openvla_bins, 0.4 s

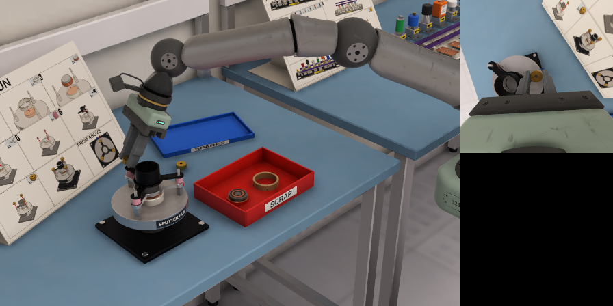R -205 10 1562, -39 88 25, -50 -44 75, 24. Base. Camera 1810, -2 -86 -51

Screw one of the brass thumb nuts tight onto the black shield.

128 131 129 128 166 151 0 128 128 128
